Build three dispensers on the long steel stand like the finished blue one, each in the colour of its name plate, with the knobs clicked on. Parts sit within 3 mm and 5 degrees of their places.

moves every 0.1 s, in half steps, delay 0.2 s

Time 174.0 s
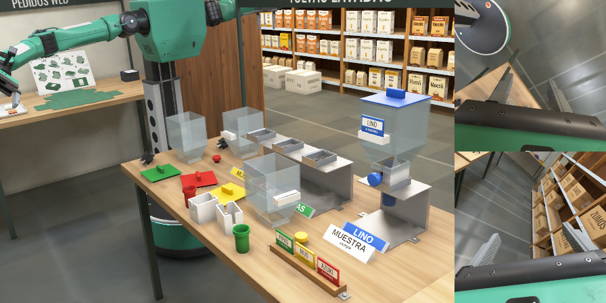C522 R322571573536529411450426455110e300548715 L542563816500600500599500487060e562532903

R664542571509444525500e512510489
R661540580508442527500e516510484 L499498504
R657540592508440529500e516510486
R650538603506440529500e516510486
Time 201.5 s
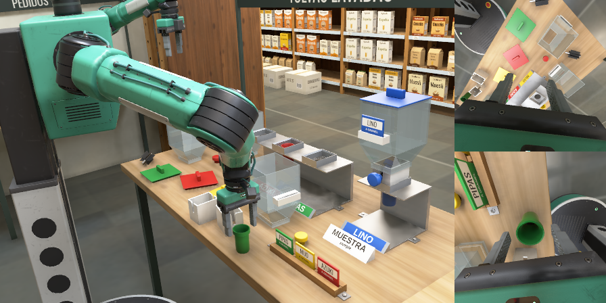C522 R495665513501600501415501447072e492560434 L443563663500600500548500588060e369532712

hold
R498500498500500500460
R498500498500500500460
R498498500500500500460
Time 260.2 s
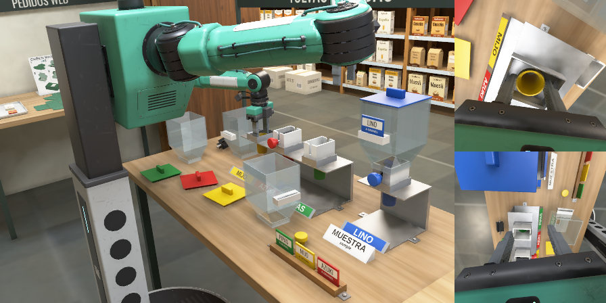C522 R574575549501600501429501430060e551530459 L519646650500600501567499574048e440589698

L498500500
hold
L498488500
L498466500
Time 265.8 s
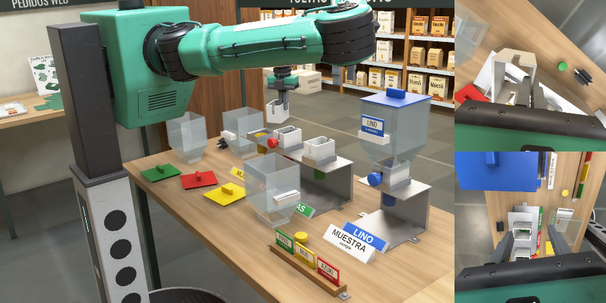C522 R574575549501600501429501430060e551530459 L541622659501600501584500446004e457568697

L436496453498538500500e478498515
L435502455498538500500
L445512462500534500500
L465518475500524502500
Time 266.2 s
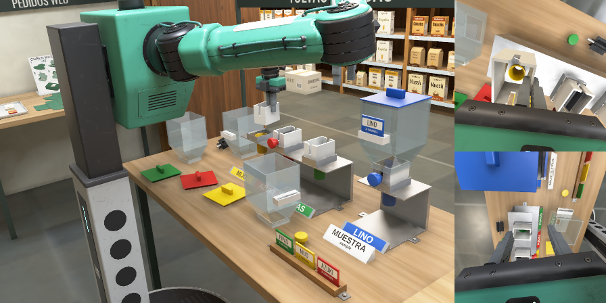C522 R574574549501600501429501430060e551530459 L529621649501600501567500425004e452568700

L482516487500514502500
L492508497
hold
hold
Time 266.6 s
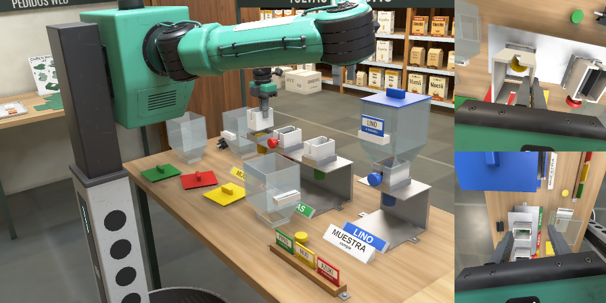C522 R574575549501600501429501430060e551530459 L522625644500600501554501416004e450569701

hold
L498512502
L500528502
L498536502
L498534500
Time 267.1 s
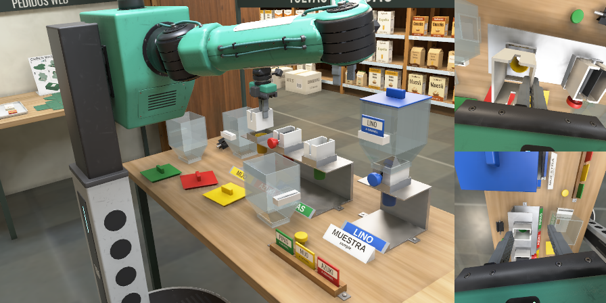C522 R574575549501600501429501430060e551530459 L523626645500600501554501416004e450570701

L498534500
L496530499
L496518499
hold
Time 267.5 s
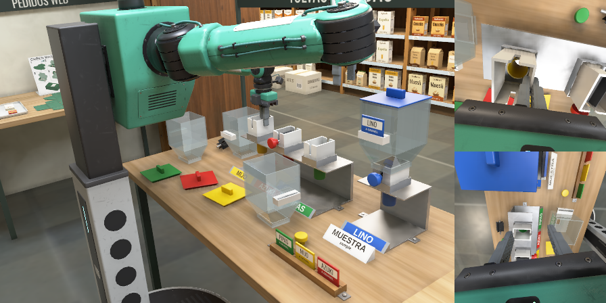C522 R574575549501600501429501430060e551530459 L523633645500600501554501416004e449574700

hold
L498502500500500500517
hold
hold
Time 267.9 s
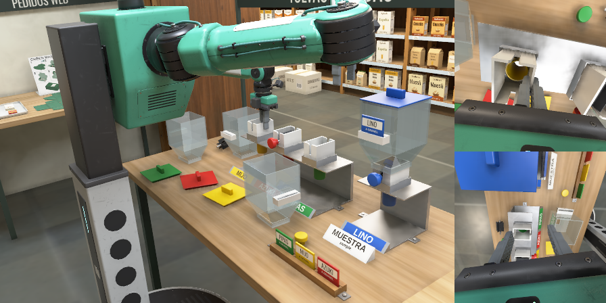C522 R574575549501600501429501430060e551530459 L523636645499600501554501416004e449575700

hold
L498484502
L498464502
L495444503
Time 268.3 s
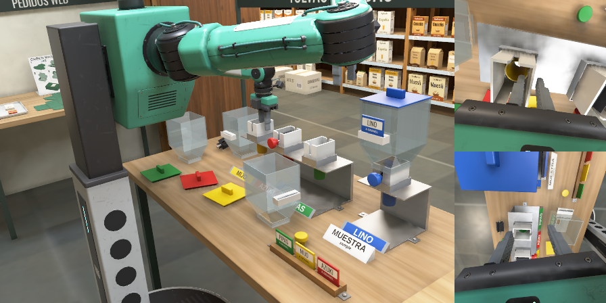C522 R574575549501600501429501430060e551530459 L523636644499600501554501416021e449575700

L491430509
L480434528498498498500
L462448557496494497500
L447476582494492497512
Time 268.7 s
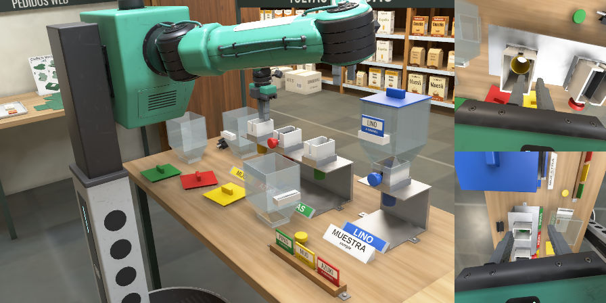C522 R574575549501600501429501430060e551530459 L522624646500600501554501416021e449571701

L441498595495488495500e403484545
L440514597495488495500
L442518599495486495500
L444516599493486495500
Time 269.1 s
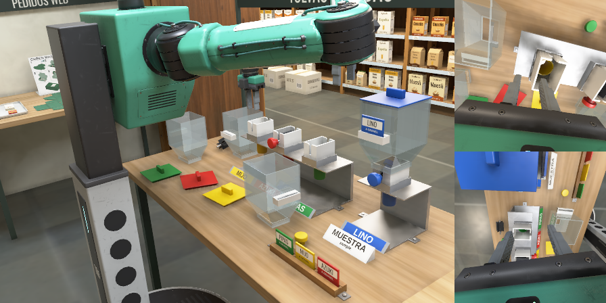C522 R574574549501600501429501430060e551530459 L512620662503600497560496420033e433566710

L446508602495486495500
L448504604495488495500
L450500604495488495500
L448502604495486495500
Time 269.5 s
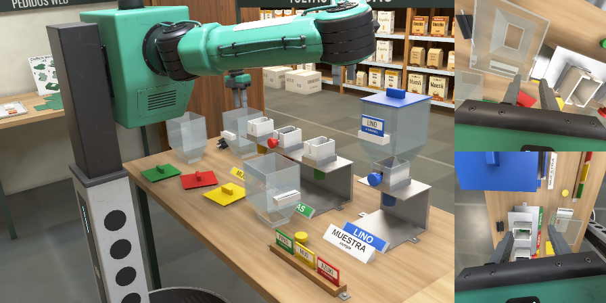C522 R574574549501600501429501430060e551530459 L500623683507600493567490426033e411564716

L446504602495486493500
L444514597495486493500
L442532587495488493500e436486495
L444554571497488494500e446494493
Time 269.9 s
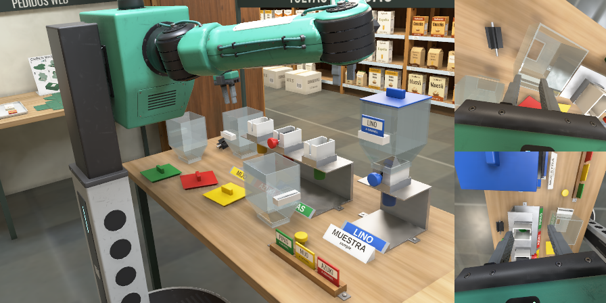C522 R574574549501600501429501430060e551530459 L491624702511599490573485433033e393561717

L447578549497486494500e457502492
L452596526495486493500
L456604508495486493500
L462606497497490495500
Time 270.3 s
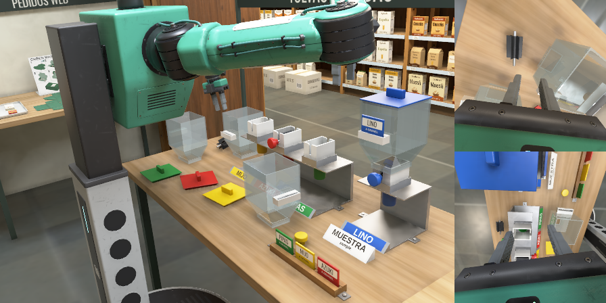C522 R574575549501600501429501430060e551530459 L478637718517598488578479441033e380559715

L469602490
L480586485
L485564488
L493536491
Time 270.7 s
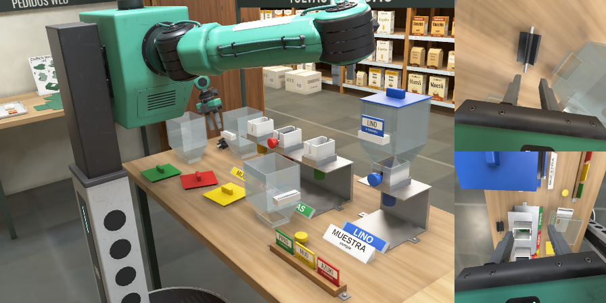C522 R574574550501600501429501430060e551530459 L472656718521597486581475446033e377564714

L497514495
hold
hold
hold
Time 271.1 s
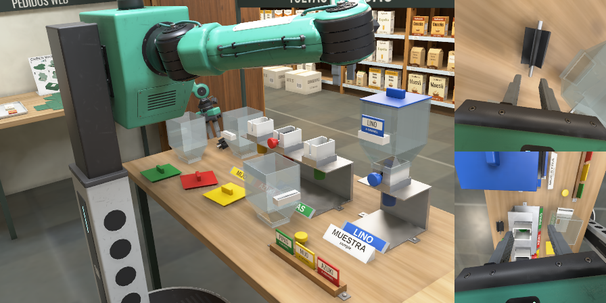C522 R574574550501600501429501430060e551530459 L470666716521597487581475446033e378568713

hold
hold
L500498498
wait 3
L501516492500498500500
L504534488500498502500
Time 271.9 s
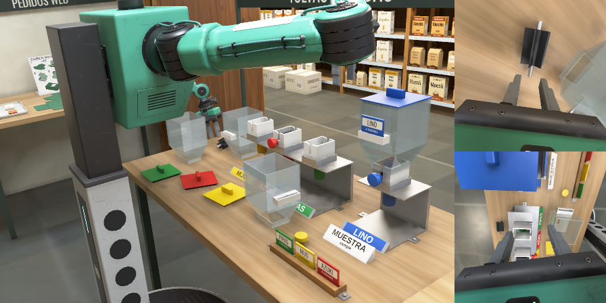C522 R574574550501600501429501430060e551530459 L470666716521597487581476446033e378568713

L506546487
L507544491
L505536493
L505524495
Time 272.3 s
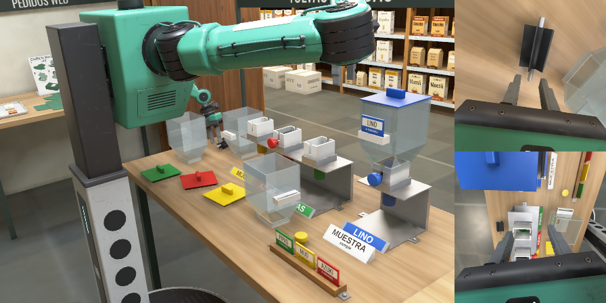C522 R574574550501600501429501430060e551530459 L471673714520597487581476447033e381571712

L501512496
hold
hold
hold
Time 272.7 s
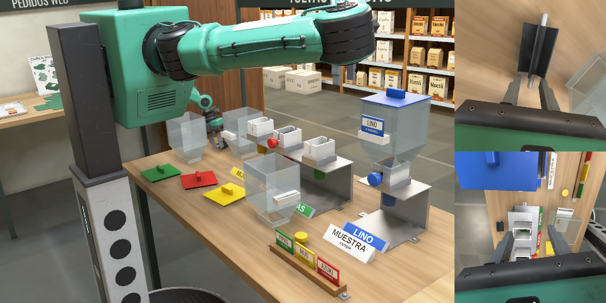C522 R574574550501600501429501430060e551530459 L472678714520597487581476447033e383575712

L500498500500500500468
hold
hold
L498498498
hold
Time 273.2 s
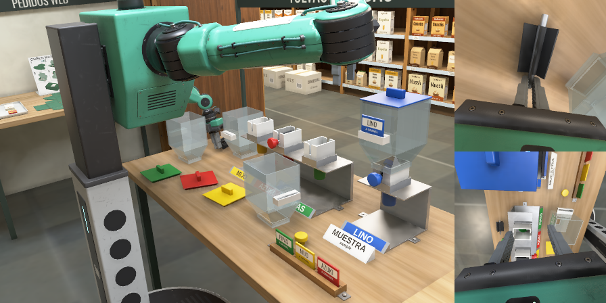C522 R574574549501600501429501430060e551530459 L472678714520597487581476447008e383575712

hold
L498482500
L498454500e493476507
L500424498e485460510
L499402496
L499390494
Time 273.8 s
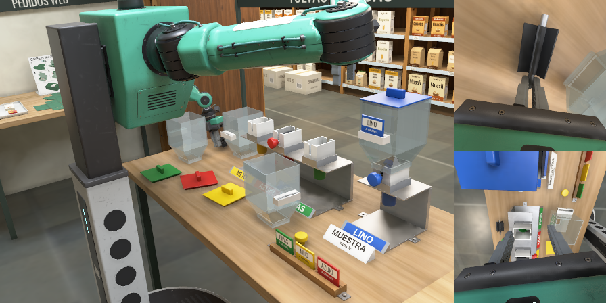C522 R574574550501600501429501430060e551530459 L472674714520597487581476447008e382573712

L497384492502502502500
L498384488502506502500
L498384484503510505500
L497384475505514507500
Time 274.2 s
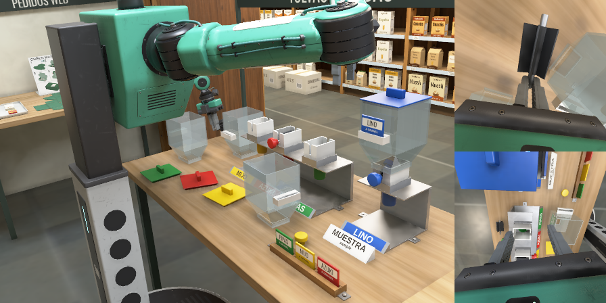C522 R574574549501600501429501430060e551530459 L472653712519597487581477447008e376563714

L499388466505514507500
L507400450505514507500
L522418430505516507500
L540444417505516507500e567504515
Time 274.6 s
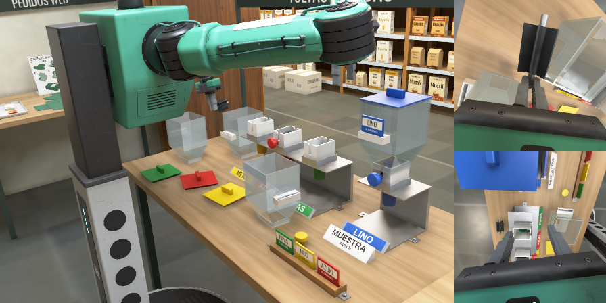C522 R574574550501600501429501430060e551530459 L472629708515598489577482439008e373556714

L556468411505516507500
L563488406505516507500
L562498401507514507500
L558502401507514505500
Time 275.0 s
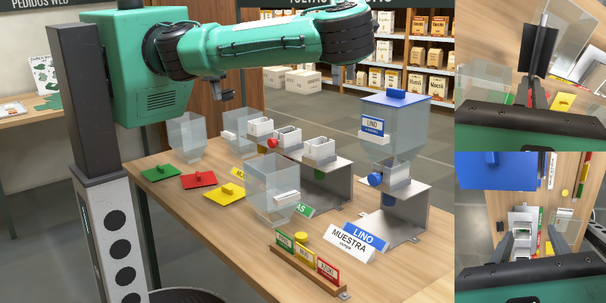C522 R574574549501600501429501430060e551530459 L480617692509599492571488431008e384556717

L554502398505516505500
L552502398505516505500
L550504396508514503500
L548506400506512503500
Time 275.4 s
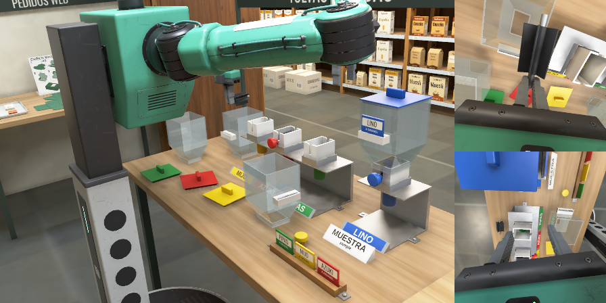C522 R574574549501600501429501430060e551530459 L492617672503600496563495423008e408563716

L545508403504510503500e610514462
L537512418504508503500e592512464
L526514439
L513512465
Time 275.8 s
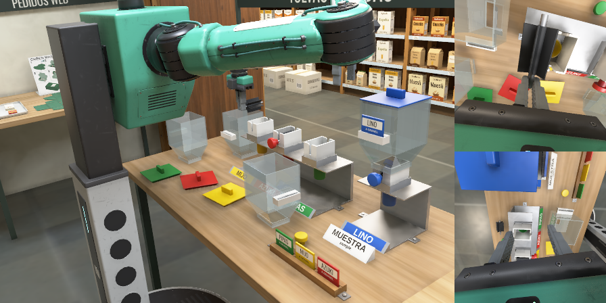C522 R574575549501600501429501430060e551530459 L503619651500600500556500417008e432568710

hold
L498500500
hold
hold
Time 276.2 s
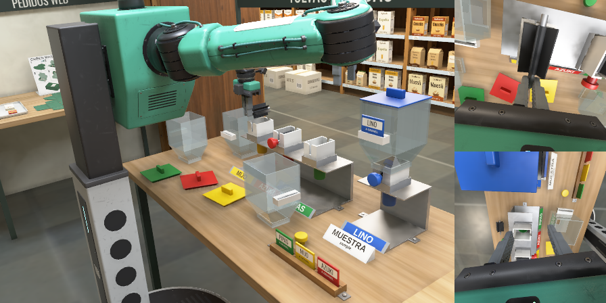C522 R574575549501600501429501430060e551530459 L508621643499600501554501416008e441570706

hold
hold
L496498501
hold
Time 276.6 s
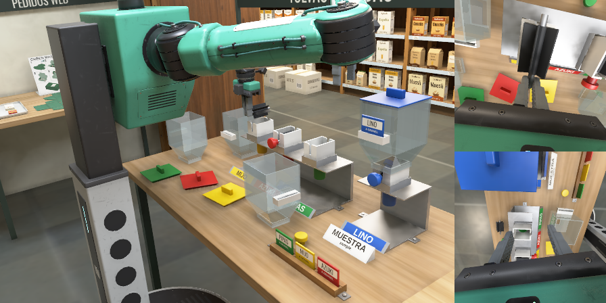C522 R574575549501600501429501430060e551530459 L508621643500600501555501416008e441570706

L496500501
hold
hold
L498510502
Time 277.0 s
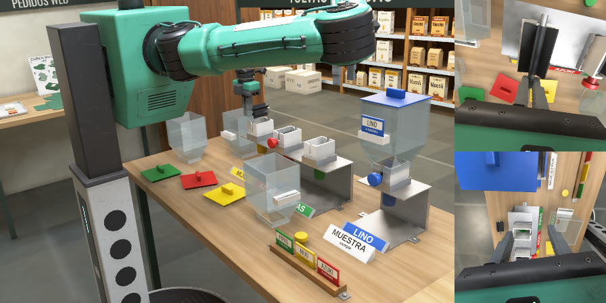C522 R574575549501600501429501430060e551530459 L507621643500600501555501416008e441570706

L498524502498500502500
L496536501
L496538501500500500500
L498538500
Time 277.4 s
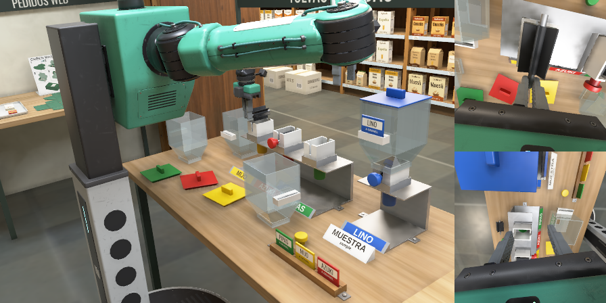C522 R574575549501600501429501430060e551530459 L507625643499600500555501416008e440571706

L498538500
L496536499
L498534502
L498528500
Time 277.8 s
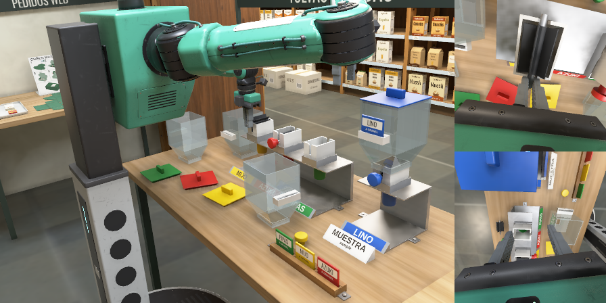C522 R574575549501600501429501430060e551530459 L507633643499600500554501416008e439575705

L498524500
L498512500
hold
hold
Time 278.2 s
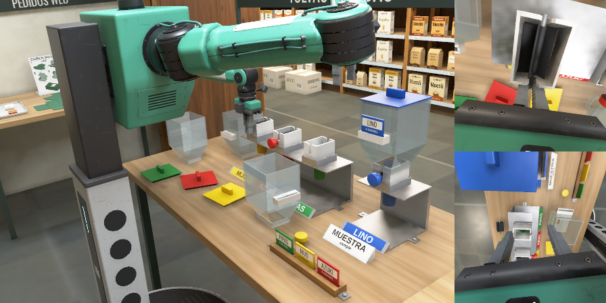C522 R574575549501600501429501430060e551530459 L507639643499600500554501416008e438578704

L496500501500500500516
hold
hold
L498498500
R497508510 L496486497
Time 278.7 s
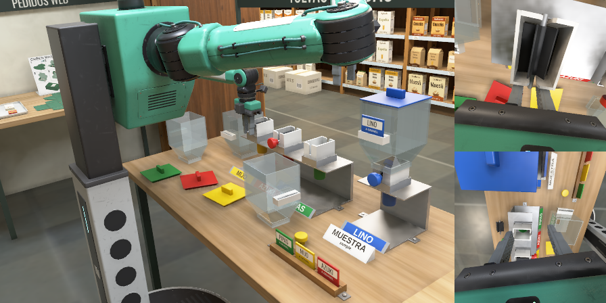C522 R574575549501600501429501430060e551530459 L507639643499600501554501416024e438578704

R498526526 L491468495
R502548547 L480446499
R508564564 L467428508
R508572574500500500472 L452426528
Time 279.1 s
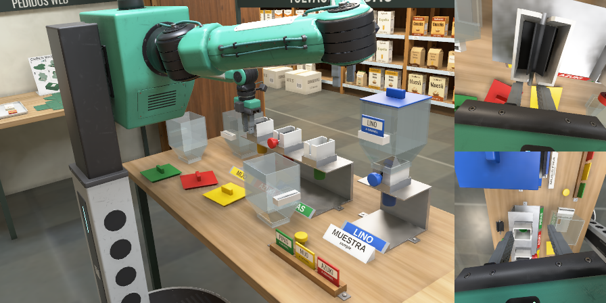C522 R574577551501600501429501430060e552531461 L507637643499600501554501416024e438577704

R510572578 L438438552
R509572580e536516580 L430454573500500500536
R511572582e533520583 L428468583
R513572582e530524589 L427476589500496500500
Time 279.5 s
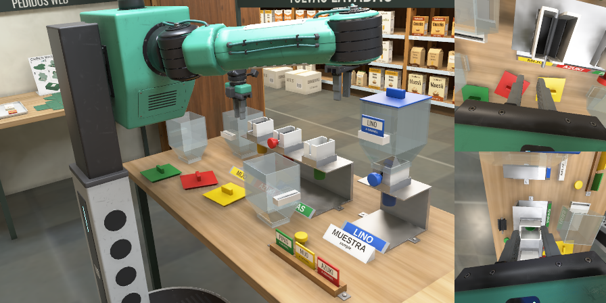C522 R576590564500600500429500430037e559534474 L500624646499600501555501416024e430570710

R513572581e525526586 L429482589500486502500
R516570579502504498500 L430480585500476500500
R516572579500508498500 L428472583500468500500
R514570579500510498500 L428462581500464500500
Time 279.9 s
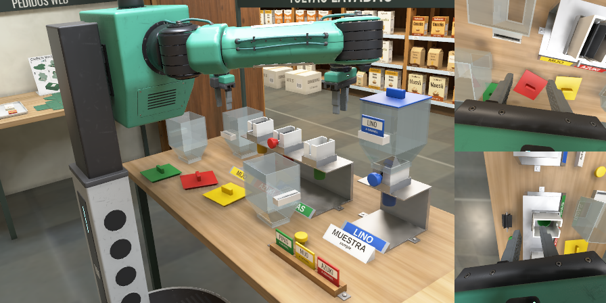C522 R579607583500600500429500430032e565538491 L483617666499600500558501419060e407562717

R514572579500512498500 L429458577500462500500
R514572579502514500500 L433454578500460500500
R514574579502514500500 L435452580502460500500
R514574577500514498500e489544595 L438454582502462500500
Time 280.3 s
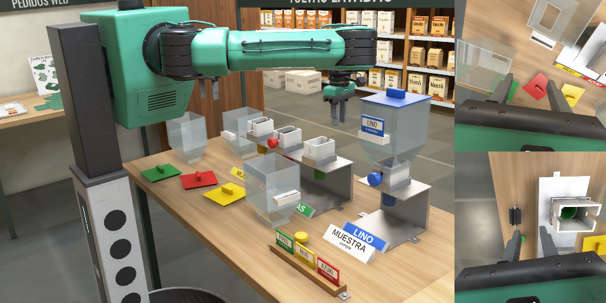C522 R582622599501600500424500435032e568546509 L469610683500600500576500435060e382555717

R512576576500514498500e483546597 L438456582500462500500
R510578572500514498500e477548596 L440458583500462500500
R507584568502514498500e471556593 L443460579500464500500
R498584556502514498500e467556580 L453466566502470500500
